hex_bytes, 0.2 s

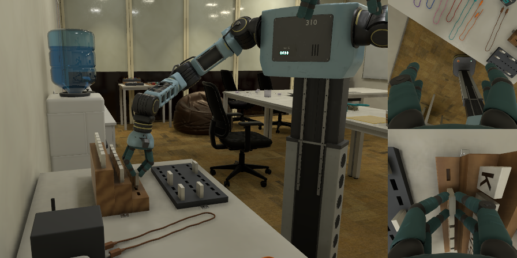R -186 363 1065, -16 99 -5, -93 -17 -32, 6, tips 19 -12 130, 19 11 130, -19 11 131, -19 -12 131. L 279 -93 698, 0 100 0, -77 0 64, 112, tips 19 66 131, 19 -66 131, -19 -66 131, -19 66 131. Base. Camera 468, 0 20 98, 100 -1 0

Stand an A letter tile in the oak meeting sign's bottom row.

7FA7FF821800800800FFF800800800800800800800800800800800800800800800800800800000800800800800800800800800800800800800800800800
